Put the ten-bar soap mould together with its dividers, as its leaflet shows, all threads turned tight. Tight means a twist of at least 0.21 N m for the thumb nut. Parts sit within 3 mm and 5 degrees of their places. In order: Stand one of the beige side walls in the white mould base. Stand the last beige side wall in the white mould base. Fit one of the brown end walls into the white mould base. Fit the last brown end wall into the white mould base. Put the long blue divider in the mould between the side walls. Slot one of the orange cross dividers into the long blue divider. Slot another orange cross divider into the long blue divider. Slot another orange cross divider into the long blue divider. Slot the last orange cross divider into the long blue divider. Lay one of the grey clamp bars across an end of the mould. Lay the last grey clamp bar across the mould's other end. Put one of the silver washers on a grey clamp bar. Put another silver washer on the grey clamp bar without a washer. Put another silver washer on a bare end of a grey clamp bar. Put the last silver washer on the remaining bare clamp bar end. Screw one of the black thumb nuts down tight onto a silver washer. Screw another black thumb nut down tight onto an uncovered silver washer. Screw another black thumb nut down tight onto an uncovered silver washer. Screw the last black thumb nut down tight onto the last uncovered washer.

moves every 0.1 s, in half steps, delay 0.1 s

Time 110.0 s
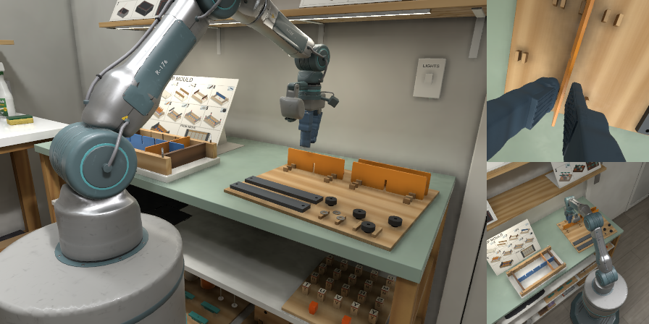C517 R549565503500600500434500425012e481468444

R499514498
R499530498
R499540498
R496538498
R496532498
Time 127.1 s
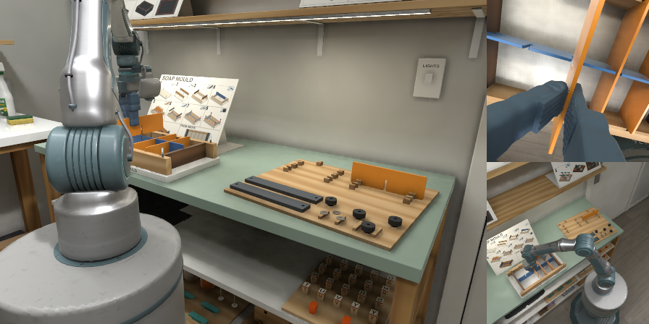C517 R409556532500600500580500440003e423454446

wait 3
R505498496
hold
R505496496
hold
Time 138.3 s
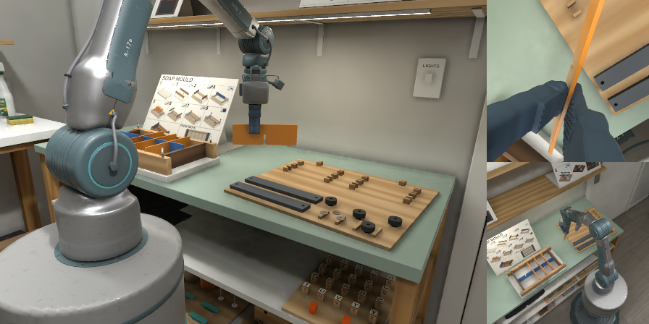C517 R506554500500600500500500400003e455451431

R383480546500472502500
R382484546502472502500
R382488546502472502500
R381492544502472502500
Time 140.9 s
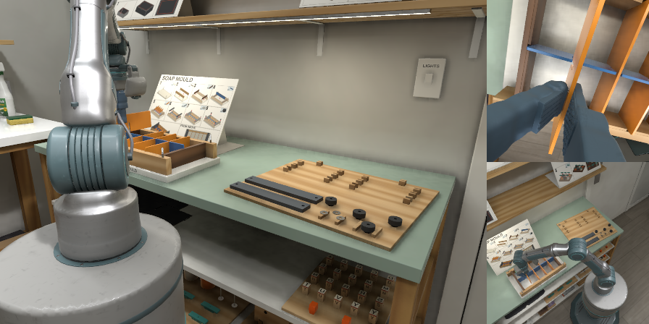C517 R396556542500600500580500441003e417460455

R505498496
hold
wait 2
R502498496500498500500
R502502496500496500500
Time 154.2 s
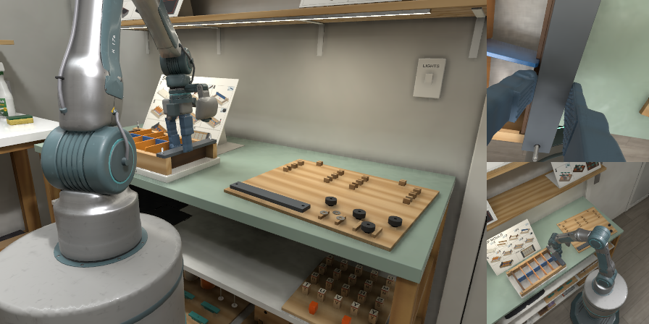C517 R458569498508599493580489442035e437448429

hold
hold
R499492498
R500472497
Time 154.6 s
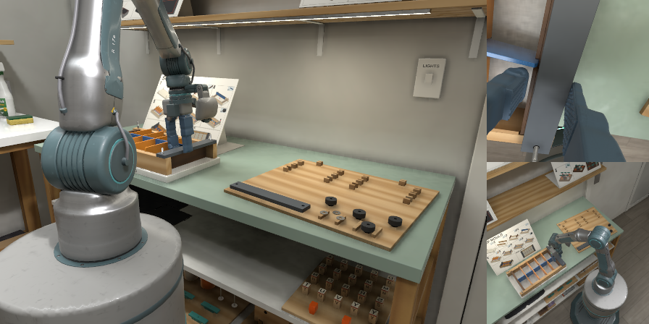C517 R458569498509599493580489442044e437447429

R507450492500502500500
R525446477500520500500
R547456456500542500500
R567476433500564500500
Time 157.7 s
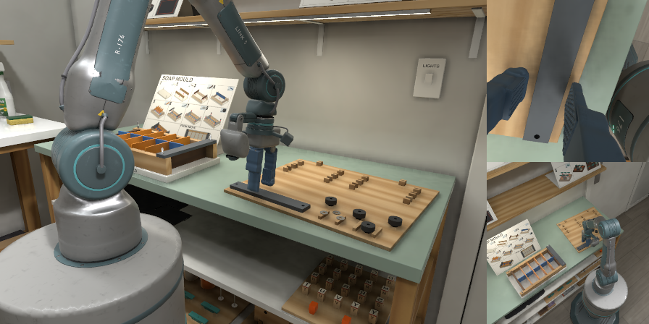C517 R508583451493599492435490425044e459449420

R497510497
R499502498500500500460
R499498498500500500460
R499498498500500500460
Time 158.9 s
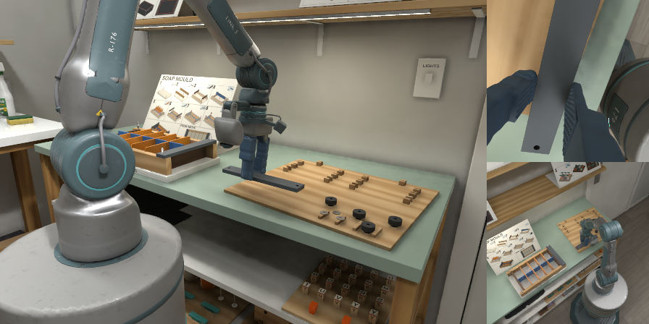C517 R500571457494599491443490419035e449446416

R407450573500466500500
R404452574501466502500
R402458576501464502500
R401464577501464502500
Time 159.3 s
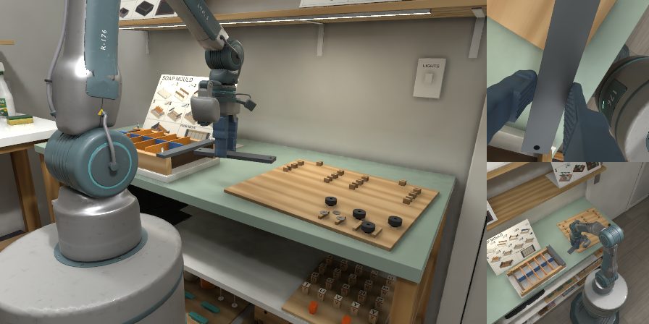C517 R481562472497599490464490407035e440445414

R400476580501464502500
R399488580501462504500
R399496581501462504500
R399498581503462504500
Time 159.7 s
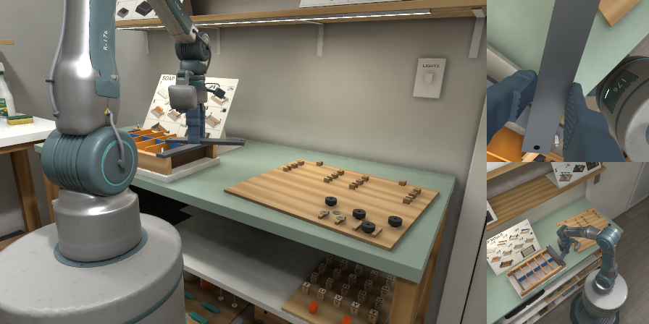C517 R461559489500599489489489401035e437445419

R398500581502462502500
R399500580502462502500
R400500581502462502500
R398498581502462502500
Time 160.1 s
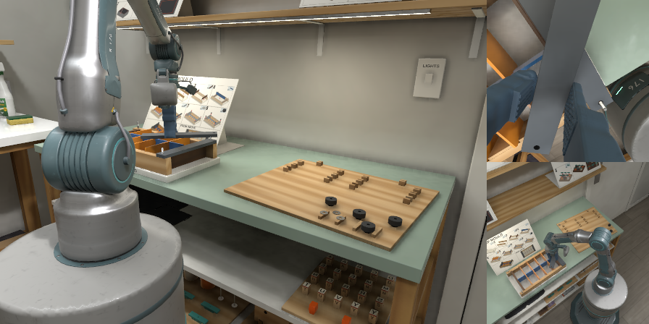C517 R441559505502599489516489402035e433448430

R398498581502462502500
R399498581501464502500
R400500582501462502500
R401500582502462501500
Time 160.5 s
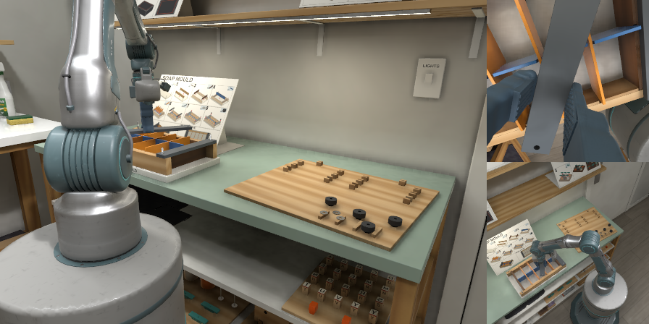C517 R420559522505599490541489410035e426453443

R399500582502462501500
R400498580502462501500
R400498581501462503500
R401500582502464501500
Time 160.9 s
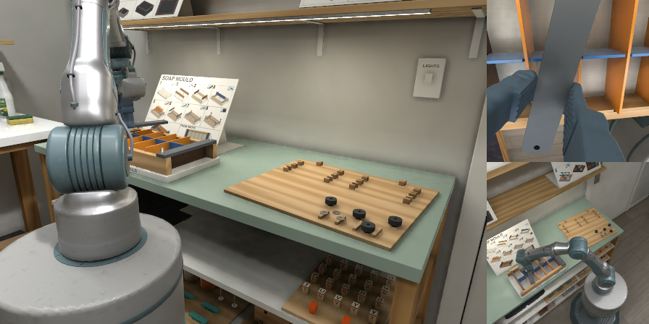C517 R399559538507599491564488424035e416462457

R408500577502466501500
R418500566503468503500
R445504544503478503500
R471510524501488502500
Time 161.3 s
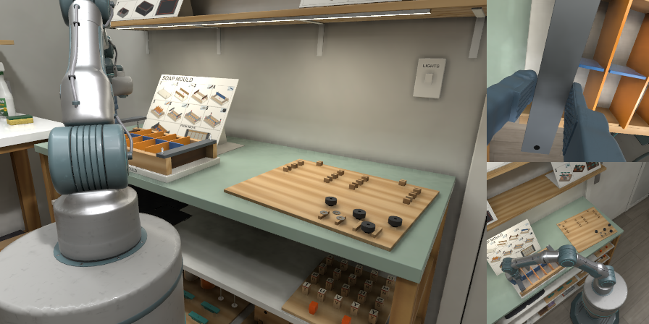C517 R383559552509599493578489439035e408473468

R489508509
hold
hold
hold
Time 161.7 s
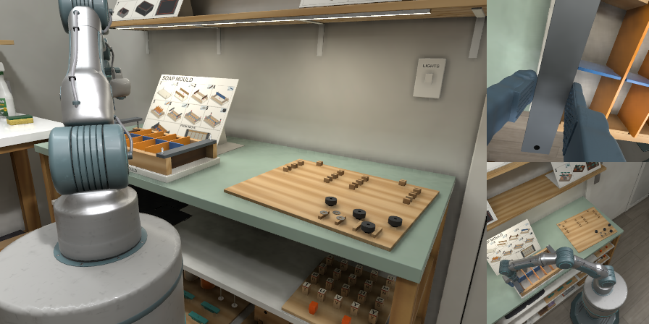C517 R381561553508599493580489440035e407475470

hold
hold
R505496496
hold
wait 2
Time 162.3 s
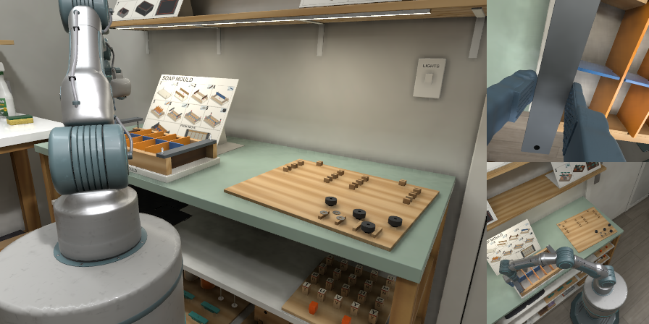C517 R382561553508599493579489440035e407474470

R502498496500498500500
R504498495499496498500
R505498496
hold
R500504497
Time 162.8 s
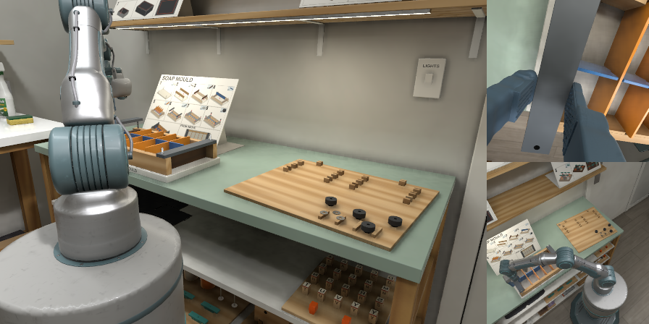C517 R382561553509599493580488442035e407475470

R500508497
R500506497
hold
hold
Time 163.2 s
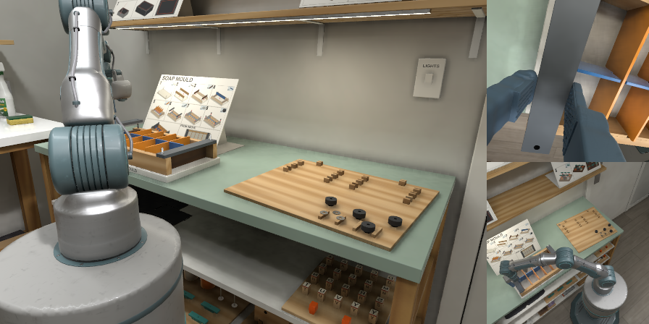C517 R382563553509599493580488442035e407475470

hold
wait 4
R500504497
R500514497
R499520496
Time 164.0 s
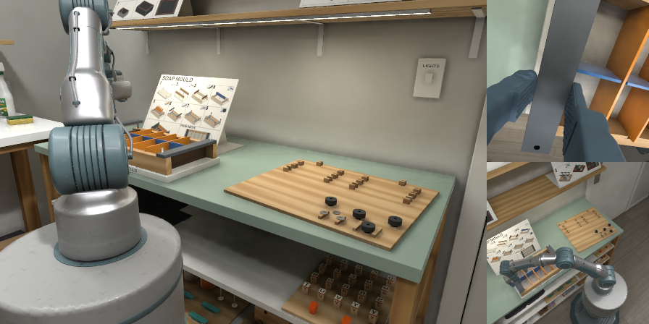C517 R382564553509599493580488442035e406475471

R500518497
R500514497
R500512497
R500506497
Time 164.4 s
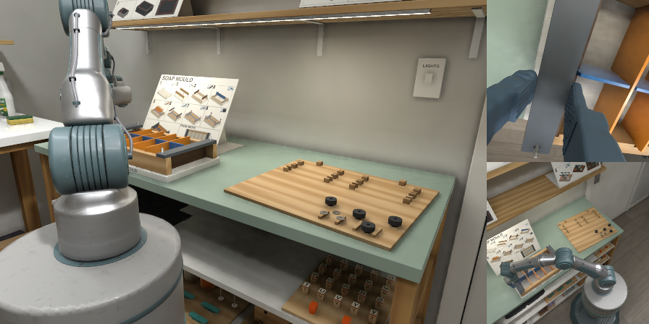C517 R382568553509599493580488442035e406476471

hold
hold
R503496498500500500510
R503496498500500500509
hold
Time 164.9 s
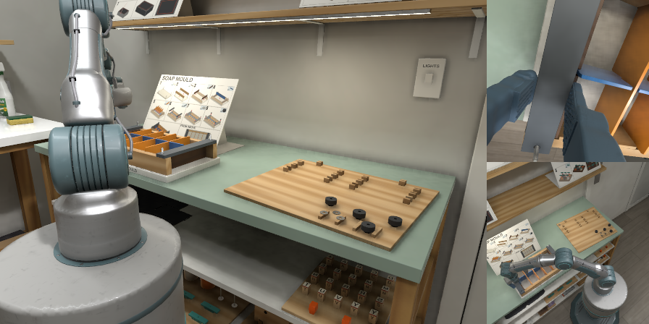C517 R382569553509599493580488442035e406477472

R500498497
R500494497
R502474496
R509450491
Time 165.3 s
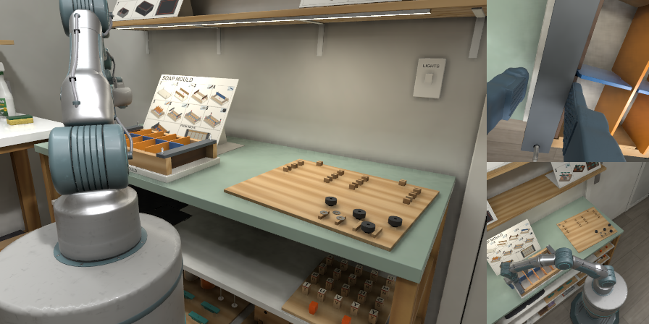C517 R382567553509599493580488442044e406476471

R530444473500512500500
R554454456500528500497
R578474435500544500500
R593488424499552498500
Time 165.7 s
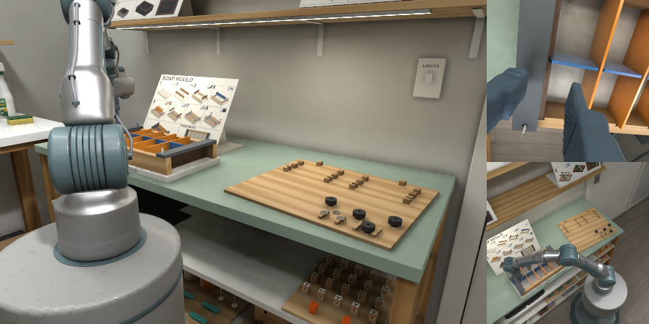C517 R392559545508599492569489429041e412467463

R600496416497554497500
R602496417497554498500
R602498416497554498500
R602498416496556498496
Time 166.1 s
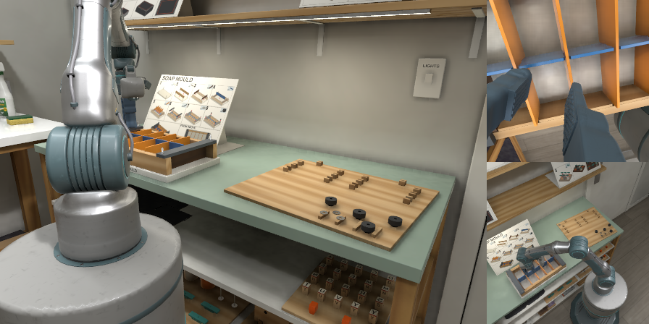C517 R412559529505599488537487408041e423457450

R601498416496556499500
R601496417496556499500
R601496417496554499500
R601498418498554500500
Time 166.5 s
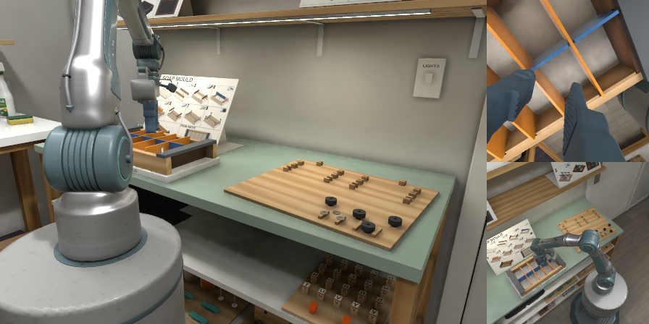C517 R432559512499599485499485401037e431450438

R601498419498556500500
R602498418496556498496
R601496419496556499500
R602498419496554499495
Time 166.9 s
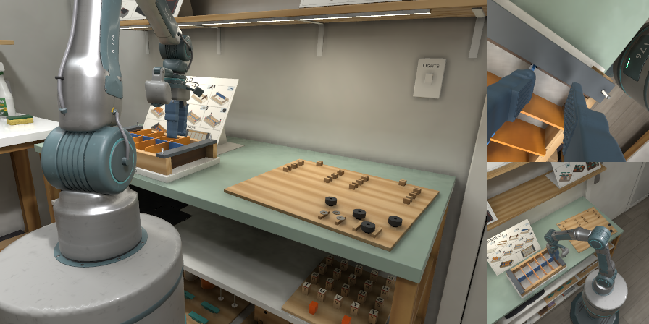C517 R453559496492599486461484409036e437447426

R602498418497554499500
R601498418497554499500
R600498419497556499500
R600498420497556500497
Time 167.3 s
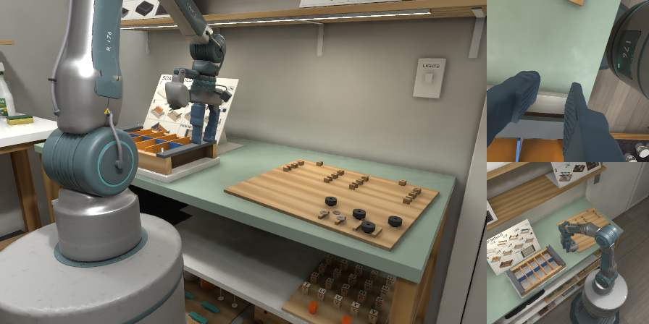C517 R471559482487598488433482428032e440446419

R602498420497556500500
R603498421496554499500
R603498421496554500500
R602498422498554499497
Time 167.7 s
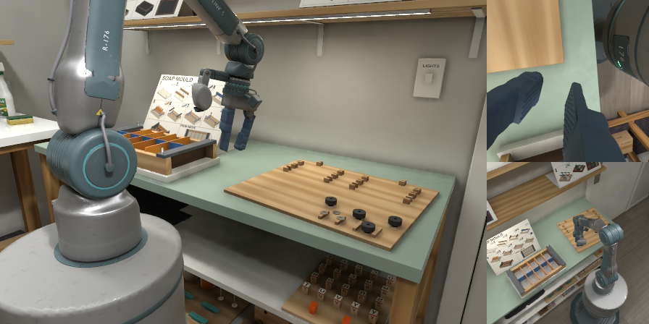C517 R491559466481598493411480459029e445445415

R602498422498554499500
R601498421498556499500
R602498421498556500500
R602500422498554500500
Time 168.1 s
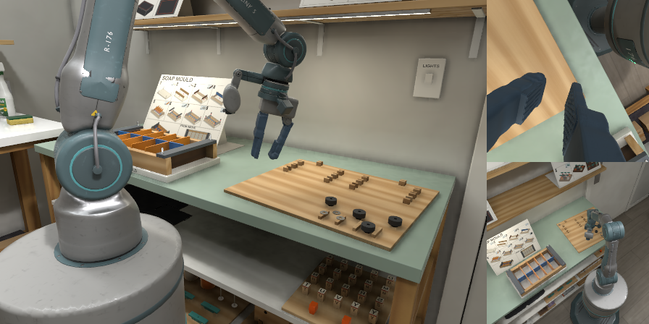C517 R515559448479598502402479502026e455447412

R602500421498554500500
R603498421498556500496
R604498422498556500500
R603502422497554499495
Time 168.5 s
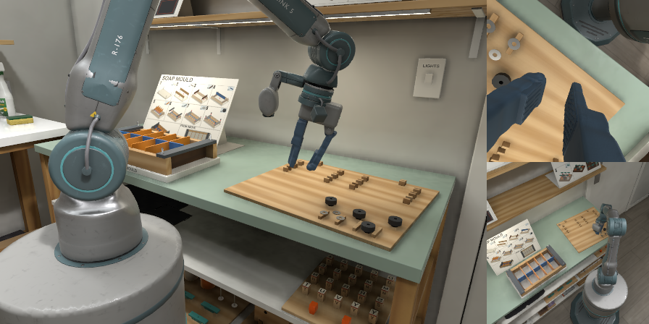C517 R533559434479597509409477535024e464449409

R593524428499550498500
R580548439500542500500
R549576462500526500500
R522588485
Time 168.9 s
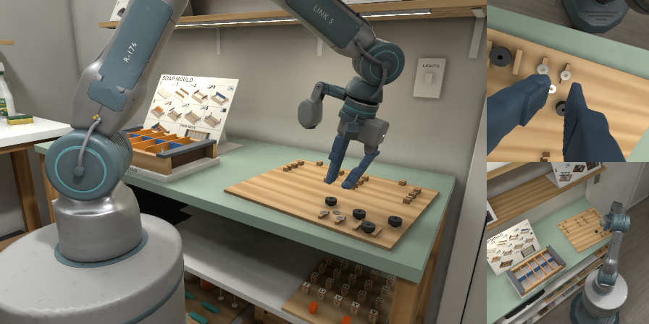C517 R552568420482597516426476563021e482457404

R502574499
R500548500
R499520498
R499506498
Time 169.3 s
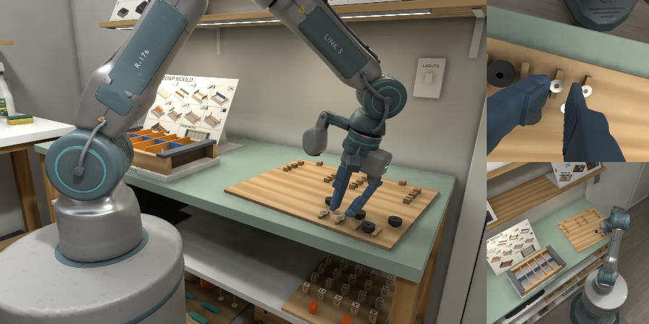C517 R552580420483597516426477564021e487460404

hold
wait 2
R497498500
R496498501
R493498501
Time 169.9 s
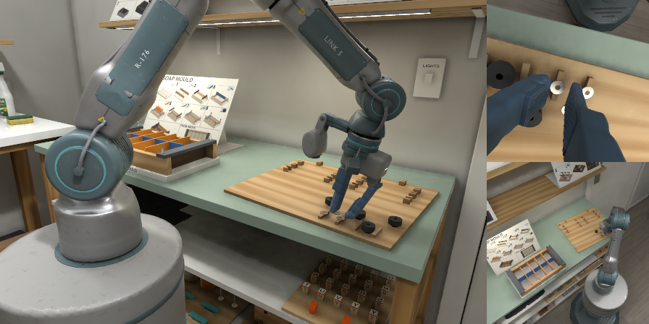C517 R552580420483597516426477564021e487460404

R494498500
hold
hold
R499510498
R497520500
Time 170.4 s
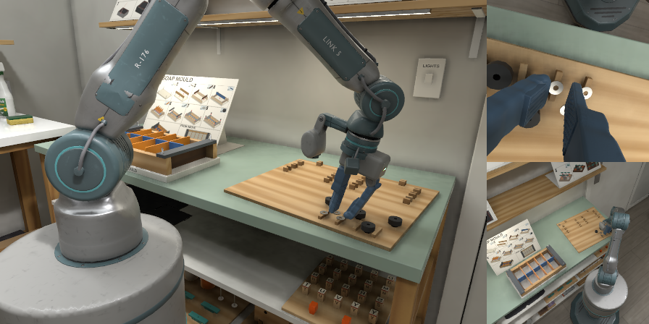C517 R552580420483597516426477564021e487460404

R499524498
R499516498
R499508498
R499504498
